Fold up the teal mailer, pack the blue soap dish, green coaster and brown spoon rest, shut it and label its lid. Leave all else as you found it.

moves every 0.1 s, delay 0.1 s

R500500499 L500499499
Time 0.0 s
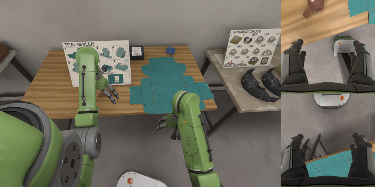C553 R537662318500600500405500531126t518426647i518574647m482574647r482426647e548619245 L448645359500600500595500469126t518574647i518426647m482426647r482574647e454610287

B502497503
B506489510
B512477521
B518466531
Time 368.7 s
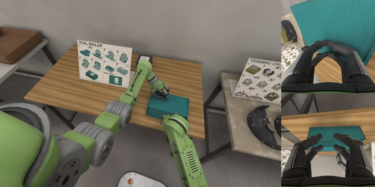C553 R541672335515586549405500530029t518477647i518523646m482523647r482477647e550634231 L537677381555582483422558524000t518504643i518493647m482494645r482506646e476622320

Lt501496499i500515492m500512494r500488494
R500500499 L500502498t500496499i500517492m500513494r500487494
Lt500497499i500516492m500512494r500488494
L502497496t500504502i500506497m500502499r500498499
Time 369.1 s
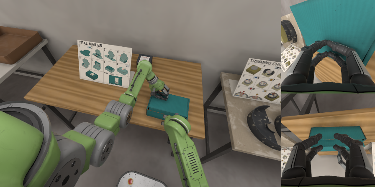C553 R542672334516586549405500530029t518477647i518523646m482523647r482477647e550634230 L537678381555582483422558524000t518503643i518493647m482495645r482506646e476622319

L505487491
L506480480i500505498m500502499
L504483460i500505498
L500492452
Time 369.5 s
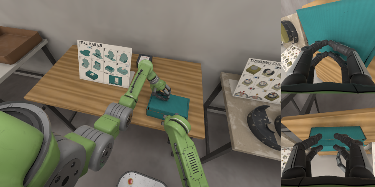C553 R542672334516586549405500530029t518477647i518523646m482523647r482477647e550634230 L539673375555582483422557524000t518507645i518494647m482494645r482507646e475627311

L499503468500501500500
L499510488
L500514498
L500515499
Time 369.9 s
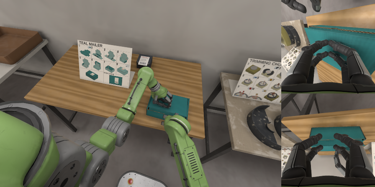C553 R542672335516586549405500530029t518477647i518523646m482523647r482477647e550634231 L539674365555582483422557525000t518506645i518494647m482494645r482507646e473631306

L499516497
L499515496
L498514496
L499512496t500492496i500517491m500515493r500485493
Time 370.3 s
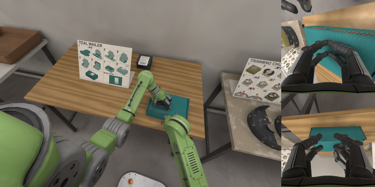C553 R542672334516586549405500530029t518477647i518523646m482523647r482477647e550634230 L539680364555582483422557525000t518507645i518494647m482493645r482506645e473632304

L499508497t500480488i500532478m500531480r500471481
L500503497t500480489i500533477m500533479r500471481
L501491497t500480489i500534477m500534478r500472481
L501479497t500480488i500535476m500535477r500471480
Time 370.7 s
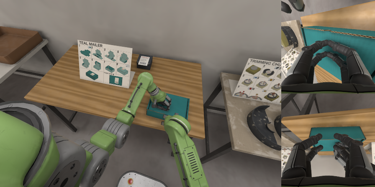C553 R542672335516586549405501530029t518477647i518523646m482523647r482477647e550634231 L539681364555582483422557525000t518504644i518495646m482493645r482502644e473633304

L501469499t500479487i500536474m500535476r500469478
L499472499t500478487i500537473m500536475r500468477
L499484499t500477486i500538472m500537474r500467476
Li500539471m500538473r500466475
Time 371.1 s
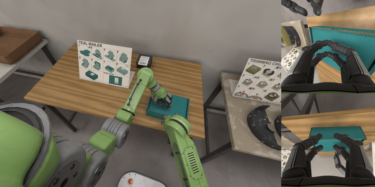C553 R542672335516586549405500530029t518477647i518523646m482523647r482477647e550634230 L538671363555582483422557525000t518503643i518495646m482494645r482503644e473630304

Lt500479486i500538472m500536474r500468476
Lt500485491i500530480m500529482r500476484
R500491499 Lt500492495i500521488m500520489r500484491
R500468499 Lt500499498i500511494m500510495r500494496
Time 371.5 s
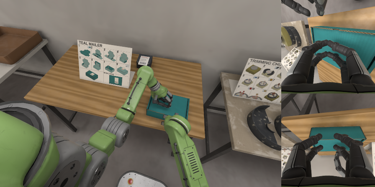C553 R542672334516586549405501530029t518477647i518523646m482523647r482477647e550633230 L538671363555582483422557525000t518504644i518494646m482494645r482503644e473630304

R499457499 Lt500504501i500502499m500501499r500502500
R499471499 Lt500503501m500500499r500502500
Li500501499
hold
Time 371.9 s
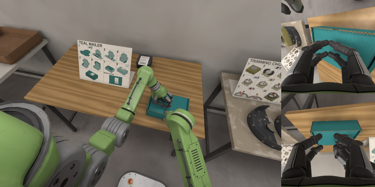C553 R542660334516586549405500530029t518477647i518523646m482523647r482477647e549631233 L539671363555582483422557525000t518508645i518495646m482493645r482507645e473630304

Lt500498499i500506497m500505498r500495498
Lt500486492i500523486m500522487r500479487
Lt500475484i500536472m500535474r500466474
Lt500479487i500530477m500530479r500470479
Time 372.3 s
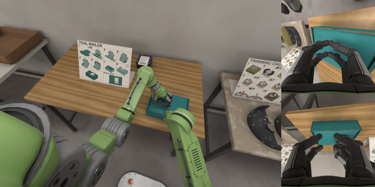C553 R542660334516586549405500530029t518477647i518523646m482523647r482477647e549631233 L538671363555582483422557525000t518506643i518497644m482495643r482505643e473630304

Lt500487492i500522486m500521487r500480487
Lt500494496i500512493m500512494r500489494
Lt500501499i500503498m500502499r500499499 B504501500
Lt500504501i500497501m500497501r500503501 B514502500
L500500500m500497501r500503501 B526504500
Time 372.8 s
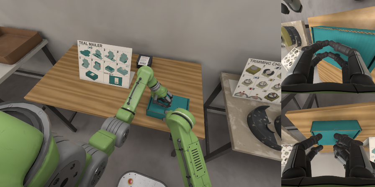C553 R542659335516586549405500530029t518477647i518523646m482523647r482477647e550631235 L539670364555582483422557525000t518509643i518496645m482494644r482507644e473630306

B537507500
Lt500488494i500518490m500517491r500483491 B545508499
Lt500476486i500533476m500533477r500467478 B549508499
Lt500473483i500536470m500536471r500464472 B547508500
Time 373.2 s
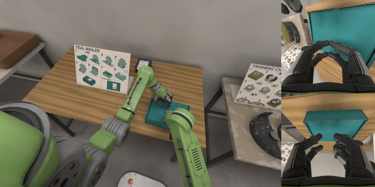C553 R542660335516586549405501530029t518477647i518523646m482523647r482477647e549631233 L539671363555582483422557525000t518507642i518497644m482495643r482505643e473630304

Lt500480488i500528479m500528480r500472480 B540507500
Lt500488493i500520487m500519488r500481488 B529505500
Lt500495497i500511494m500510495r500490495 B516503500
Lt500502500i500501500m500501500r500499500
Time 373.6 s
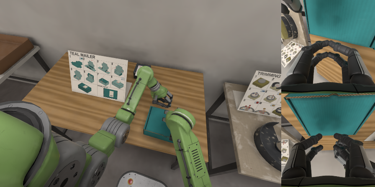C553 R541660333516586548405501530029t518477647i518523646m482523647r482477647e549630230 L538671362555582482422557525000t518507642i518497644m482495643r482505642e472630301

Lt500505501i500496502m500496502r500505502
hold
Lr500503501
Lt500488495i500516491m500515491r500484492
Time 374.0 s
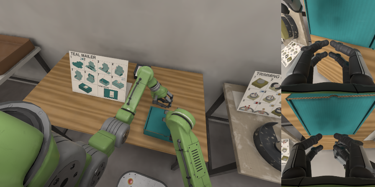C553 R542660335516586549405500530029t518477647i518523646m482523647r482477647e550631234 L539670364555582483422557525002t518512643i518494646m482491645r482510644e473630305

Lt500476487i500532477m500532478r500468479
Lt500473483i500536470m500536472r500464472
Lt500480489i500528479m500528481r500472481
Lt500488493i500520487m500519488r500480488
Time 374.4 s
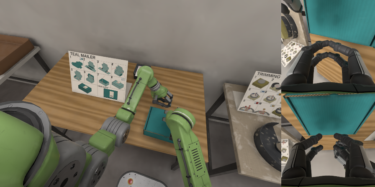C553 R542660334516586549405501530029t518477647i518523646m482523647r482477647e549631232 L538671363555582483422557525000t518506642i518497643m482496642r482505642e473630304

Lt500494497i500512494m500510495r500489495
Lt500501500i500502499m500501500r500499500
Lt500505502i500496502m500495502r500505502
Li500496502
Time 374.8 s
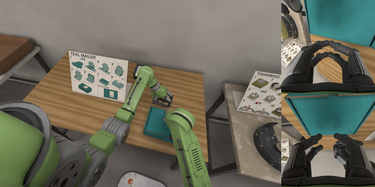C553 R542660335516586549405500530029t518477647i518523646m482523647r482477647e549631233 L539671363555582483422557525000t518509643i518495644m482493643r482507643e473630304

hold
Lt500488494i500517490m500517491r500483491
Lt500475486i500533476m500533478r500467478
Lt500473483i500536470m500536472r500464472
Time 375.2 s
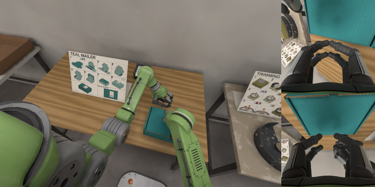C553 R542660334516586549405500530029t518477647i518523646m482523647r482477647e549631233 L539671363555582483422557525000t518507642i518497643m482495642r482505642e473630304

L498499502500497501500t501479486i500530476m500530478r500470478
L488498514499482503500t501490493i500519487m500518488r500482488
L476496526498466506500t500509500i500494500m500494500r500505500
L470495533499457506500t500522504i500475505m500476505r500523505
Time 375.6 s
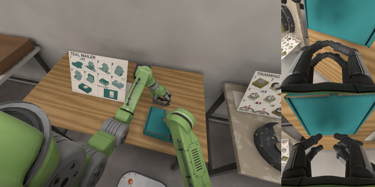C553 R542660334516586549405500530029t518477647i518523646m482523647r482477647e549631233 L533670369554584495416554503000t518509641i518497642m482494641r482506642e471631302

L469495535502455504500t500522504i500472506m500475505r500525505
L469495537505455502500t500514503i500480504m500482504r500519504
L469495538508456500500t500503501i500493500m500494501r500507501
L468495540512457497500t500498500i500500499m500500501r500500501
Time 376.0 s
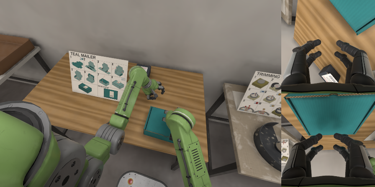C553 R542660335516586549405500530029t518477647i518523646m482523647r482477647e550631233 L520668386543585531429552454041t518529645i518472648m482472646r482528647e467634297

L466496541516457495500t500497500i500502499m500502500r500498500
L463496543520459492500t500498501i500502500r500497500
L462496546525462490500t500498501i500502500m500502500
L459497550529467487500i500502500m500502500r500498500
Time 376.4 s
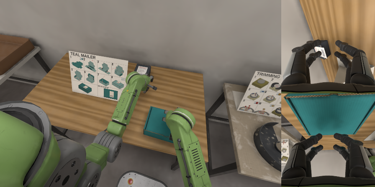C553 R542660335516586549405500530029t518477647i518523646m482523647r482477647e549631233 L504667406521568570469573439036t518526646i518474647m482474647r482526647e465639291

L460496549531474486500t500498500m500502500r500498500
L474497531522485491500
Li500501500
L499498500m500501500r500499500
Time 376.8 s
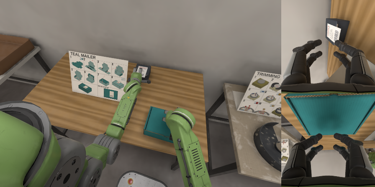C553 R542660334516586549405501530029t518477647i518523646m482523647r482477647e550631233 L493665420509543590493590458033t518524646i518475647m482475647r482524647e464641290

Li500501500
Lt500499501i500501500m500502500r500499500
Lm500501500
L500508501503499499500t500499500
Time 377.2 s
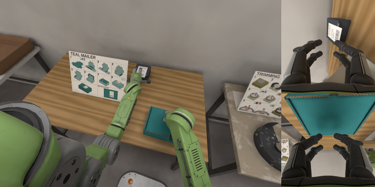C553 R542660335516586549405500530029t518477647i518523646m482523647r482477647e549631233 L493665421509542590492591458031t518523647i518476647m482477647r482523647e464641291

L500522503507499498500
L501532505509500498500
L502532507510500498500
L502529508509500498500
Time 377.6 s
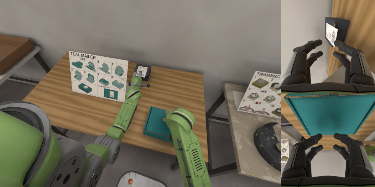C553 R542660335516586549405501530029t518477647i518523646m482523647r482477647e549631233 L493676423508532594495595469030t518523647i518477647m482477647r482523647e464643292

L504520509507501498500
L503511510505501499500
L503508511504500499500
L503509511504500499500
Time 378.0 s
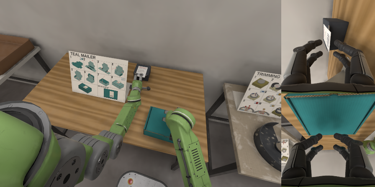C553 R542660334516586549405501530029t518477647i518523646m482523647r482477647e549631233 L495683428509524597497597476030t518523647i518477647m482477647r482523647e466643298

L505505513
L505502516
L504499514
hold
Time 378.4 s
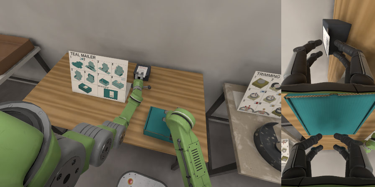C553 R542660334516586549405501530029t518477647i518523646m482523647r482477647e549631233 L497684434510521597498598479030t518523647i518477647m482477647r482523647e469638307

hold
Li500501500m500501500r500499500
Lt500495500i500506500m500505500r500495500
L500499499501500500500
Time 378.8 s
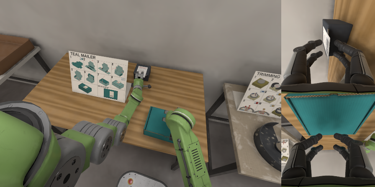C553 R542660334516586549405501530029t518477647i518523646m482523647r482477647e549631233 L497685434510521597498598479028t518522647i518478647m482478647r482522647e469637307

Lt500495500i500506500m500505500r500495500
Lt500495500i500506500m500505500r500495500
Lt500495500i500506500m500505500r500495500
Lt500495500i500506500m500505500r500495500
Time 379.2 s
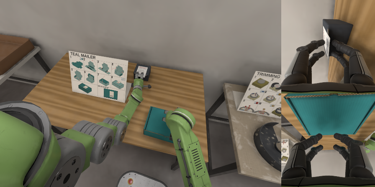C553 R542660334516586549405501530029t518477647i518523646m482523647r482477647e549631233 L497685434510521597498598479013t518515647i518485647m482484647r482516647e469637307

Lt500495500i500506500m500505500r500495500
Lt500495500i500506500m500505500r500495500
Lt500495500i500506500m500505500r500495500
Lt500495500i500506499m500505500r500495500
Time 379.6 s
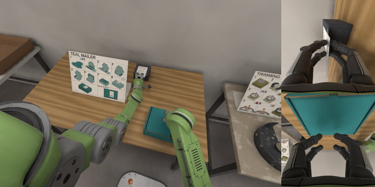C553 R542660334516586549405501530029t518477647i518523646m482523647r482477647e549631233 L497685434510521597498598480001t518509647i518492647m482490647r482510647e469637307

Lt500495500i500502499m500505500r500495500
Lt500498499i500506497m500504498r500496498
Lt500493496i500514494m500510495r500490495
Lt500489493i500521489m500517490r500483490
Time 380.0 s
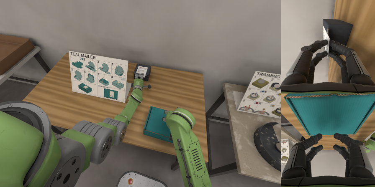C553 R542660334516586549405501530029t518477647i518523646m482523647r482477647e549631233 L497685434510521597498598480000t518507647i518493647m482493646r482507646e469637307

Lt500487493i500521489m500518490r500482490
hold
Lr500483491
hold
Lm500516492
L499497498
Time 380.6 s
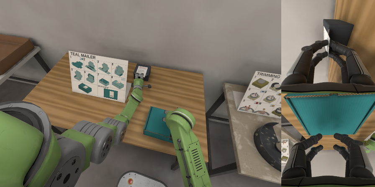C553 R542660334516586549405501530029t518477647i518523646m482523647r482477647e549631233 L497684435510520597498598480000t518506646i518494646m482494645r482506645e469637307

L500492498
L500488499
L500486499
L499484499499500500500
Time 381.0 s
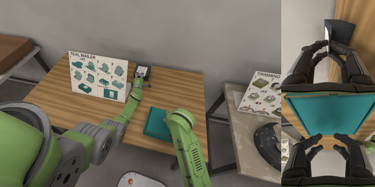C553 R542660334516586549405501530029t518477647i518523646m482523647r482477647e549631232 L497681435510521597498598479000t518506646i518495646m482494645r482505645e468638305

L499481499
L500479499498500500500
L500478498497500501500
L500474497497500501500e498504493
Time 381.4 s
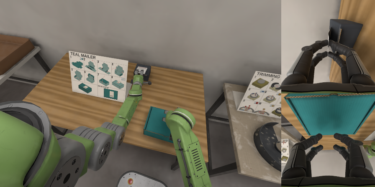C553 R542660334516586549405501530029t518477647i518523646m482523647r482477647e549631233 L496674435510523597498597477000t518506646i518495646m482494645r482505645e467640302

L498467492496500501500e497507489
L497461486495500501500
L497457482494500502500
L497460482494500502500r500485492
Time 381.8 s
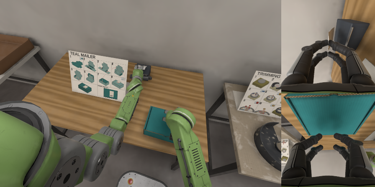C553 R542659334516586549405501530029t518477647i518523646m482523647r482477647e549630233 L496660430509530595496595471000t518506646i518495646m482494645r482505645e466641297

L498474489
L499490496499500500500
hold
hold
